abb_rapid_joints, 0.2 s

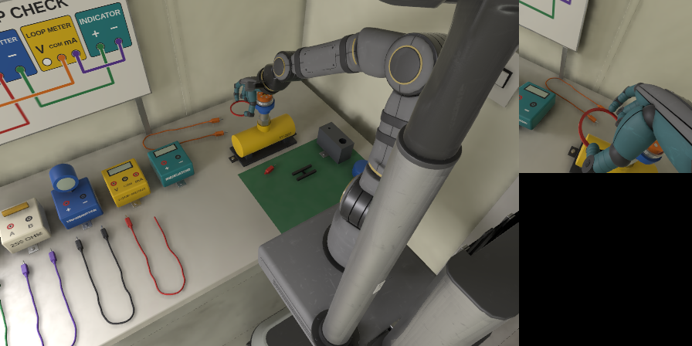R joints 73 17 73 121 1 15 8, 501 37 227, 4 37 -93, 99 -13 -1, 34, tips 13 7 93, 13 70 92, 5 38 54. Torso joints 579. Base. Camera -177 400 882, 54 -34 -77, -52 -85 0
MoveAbsJ [72.9,17.3,73.2,120.9,0.8,15.4,7.9], vmax, fine, tool0;
g_MoveTo 34.2;
Set_thumb [12.9,7.3,92.6];
Set_index [13.0,70.5,91.5];
Set_middle [5.4,37.8,54.1];
Set_torso [578.7];
Set_base [0.0,0.0,0.0];

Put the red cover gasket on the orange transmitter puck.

MoveAbsJ [73.6,26.3,67.9,110.4,-4.5,22.9,2.4], vmax, fine, tool0;
g_MoveTo 19.3;
Set_thumb [12.6,12.6,91.9];
Set_index [13.6,64.2,90.4];
Set_middle [5.4,37.8,54.0];
Set_base [0.1,-0.1,0.0];
